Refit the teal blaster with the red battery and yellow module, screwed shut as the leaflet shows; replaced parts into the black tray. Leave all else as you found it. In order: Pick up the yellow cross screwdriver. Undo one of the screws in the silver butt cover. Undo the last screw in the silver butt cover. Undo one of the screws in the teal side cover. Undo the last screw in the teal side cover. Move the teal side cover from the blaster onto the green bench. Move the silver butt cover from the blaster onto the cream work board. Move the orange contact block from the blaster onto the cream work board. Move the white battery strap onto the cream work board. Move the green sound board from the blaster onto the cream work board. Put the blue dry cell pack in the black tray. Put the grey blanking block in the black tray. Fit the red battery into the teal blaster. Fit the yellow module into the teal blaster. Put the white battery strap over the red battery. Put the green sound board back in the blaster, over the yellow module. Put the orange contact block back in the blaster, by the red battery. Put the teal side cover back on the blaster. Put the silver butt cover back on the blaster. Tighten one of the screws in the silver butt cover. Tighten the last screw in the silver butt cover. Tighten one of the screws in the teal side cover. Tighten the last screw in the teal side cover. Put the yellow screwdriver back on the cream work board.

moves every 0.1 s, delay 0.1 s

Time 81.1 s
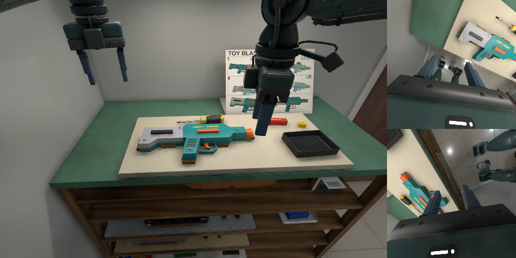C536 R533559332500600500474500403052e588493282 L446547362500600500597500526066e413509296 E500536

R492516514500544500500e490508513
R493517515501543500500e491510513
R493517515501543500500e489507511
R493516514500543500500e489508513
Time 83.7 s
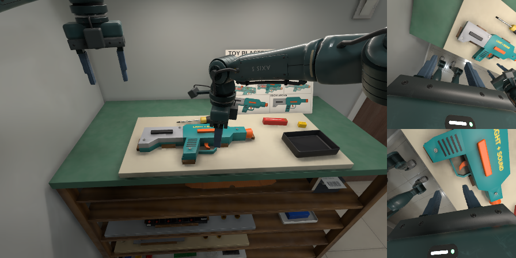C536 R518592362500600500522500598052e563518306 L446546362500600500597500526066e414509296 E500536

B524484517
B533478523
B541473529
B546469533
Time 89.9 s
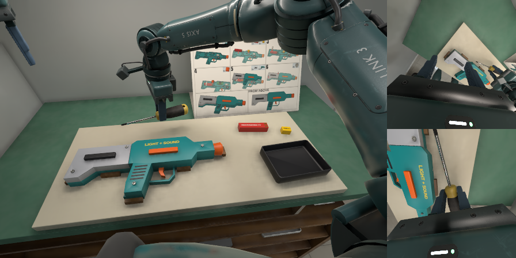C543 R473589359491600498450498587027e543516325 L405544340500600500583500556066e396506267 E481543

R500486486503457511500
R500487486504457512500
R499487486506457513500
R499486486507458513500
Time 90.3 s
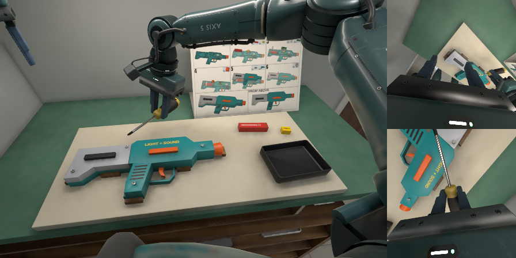C543 R473584354479598494413485548027e551518326 L405544340500600500583500556066e396506267 E481543

R500485486509459514500e523506500
R500486486510459514500e523507499
R500486486511459515500e521509499
R499486486513459515500
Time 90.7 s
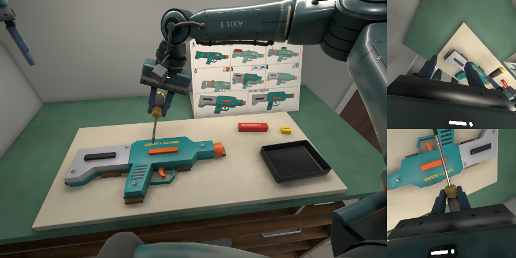C543 R473577348464593489410462480027e563522326 L405543340500600500583500556066e396506267 E481543

R499485486515460516500
R500486486516462516500 L502499499
R500486486517462517500 L509498497502501496500
R500486486518463517500 L519497494504503491500
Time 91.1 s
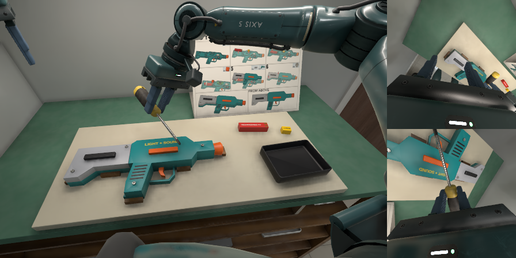C543 R473571342451586484447456427027e571527325 L406543339501600501583499556066e395506266 E481543

R499485486520464518500 L534495490508506484500
R500485487521465518500 L549492486511508478500
R500486487521467518500e514511496 L558489482513509474500e472511474
R500487488520471517500 L562488480513509473500e474514475
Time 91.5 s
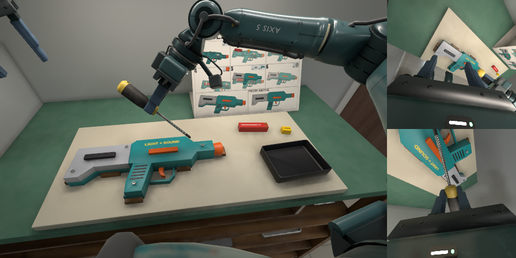C543 R473566337441578481495473404027e576532324 L419541336521597510585476548066e388508260 E481543

R500490490516478513500 L561488480513509473500e478518481
R500493494510485508500 L559491483512509475500e483520487
R500497497505493504500 L550500490509507480500e490518495
L541510497506504487500
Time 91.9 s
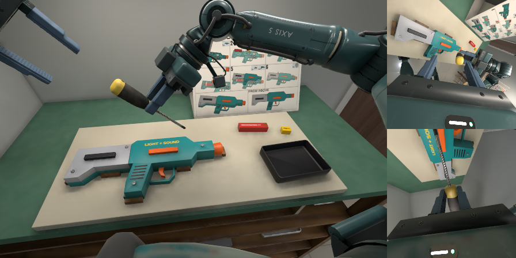C543 R473561333434571477532499405027e580535323 L447537327560577522572436527066e378516251 E481543

L532518503503502493500
L525521506
L518518506
L512513504
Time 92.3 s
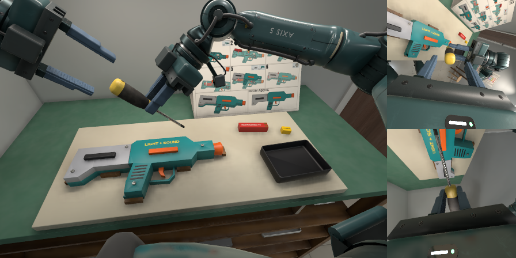C543 R473561332433571477532500405027e580535323 L460544328567571523567429523066e379520256 E481543

hold
L501502500
hold
hold
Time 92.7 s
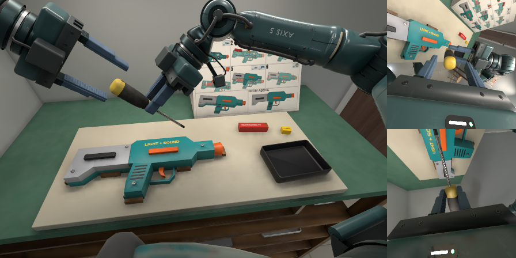C543 R473561332433571477532500405027e580535323 L462546328567570523567429523066e380520256 E481543

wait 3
L503503500500500501500
L507506500499500503500
L512510501499500504500
L515513502499500504500
L515515502
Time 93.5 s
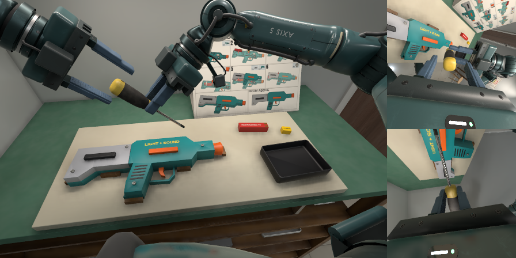C543 R473561332433571477532500405027e580535323 L465548329565573523569432524066e381520258 E481543

L513514503500500501500
L509511503
L506508502e504498504
L503504501
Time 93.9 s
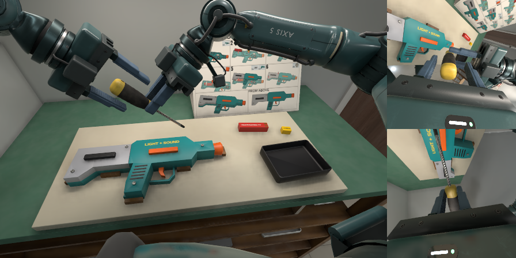C543 R473561332433571477532500405027e580535323 L470555330563574522570433524066e384520262 E481543

hold
L500500500
L500500500500500500460
L500500500500500500460
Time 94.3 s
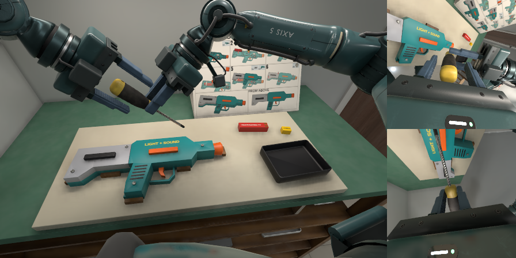C543 R473561332433571477532500405027e580535323 L471555330563574522570433524066e385519262 E481543

L500500500500500500460
L500500500500500500460
L500500500500500500460
R499500500500499500500 L501499500500500500465
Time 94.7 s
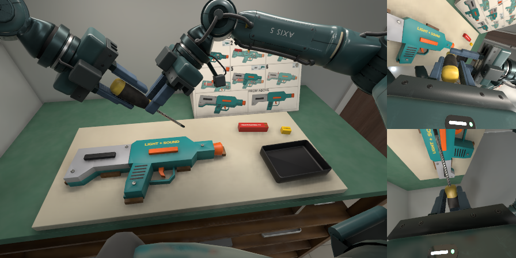C543 R473561333433571477532500405027e580535323 L470556330563575522571434524031e385519262 E481543

hold
R499501499
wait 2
R499501499500500500526
hold
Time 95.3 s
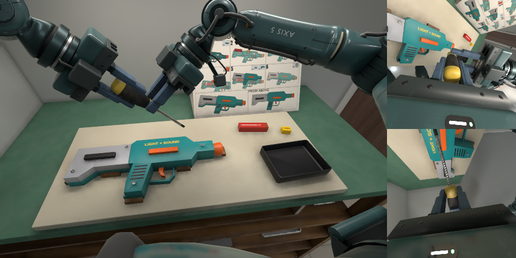C543 R473561333433570477533500405027e580535323 L470555330562575522571434525029e385519262 E481543

hold
hold
hold
hold
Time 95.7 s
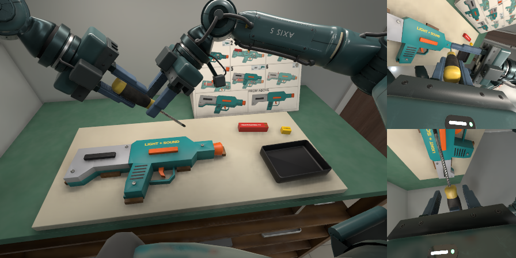C543 R473561332433570477533500405052e580535323 L471555330563575522571433524029e385519263 E481543

hold
R503496501
R508492503
R514485506
R520480507 L499500500501501500500
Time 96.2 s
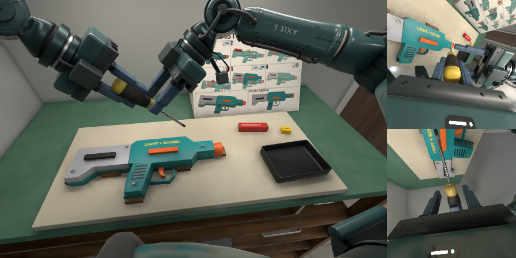C543 R476558334433570477533500405052e582534322 L471555330563575522571433524029e385519263 E481543

R526478507500500498500 L497499499503505503500
R531481506501501496500 L493499498507510506500
R540488504502502493500 L488499496513519510500
R549498499502502489500 L483499494518527514500
